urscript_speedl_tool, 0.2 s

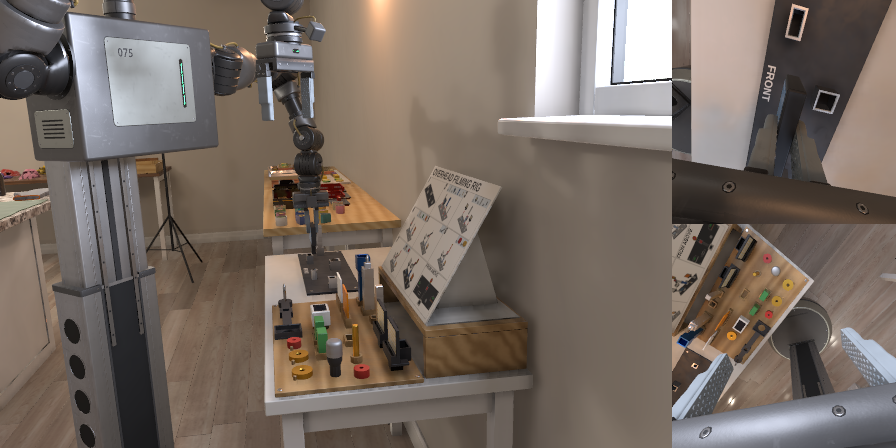R -87 3 1048, 0 100 0, -54 0 -84, 110. L -93 374 1765, 0 100 0, 99 0 13, 15. Base. Camera 512, -1 20 98, 100 4 0

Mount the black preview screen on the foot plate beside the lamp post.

speedl(in_tool([0.000, 0.000, 0.000, 0.00, 0.00, 0.00]), a=5) # right
rq_move(0) # right
speedl(in_tool([0.227, -0.014, 0.045, 0.00, 0.00, 0.00]), a=5) # left
rq_move(254) # left
set_base([0.000, 0.000, 0.00])
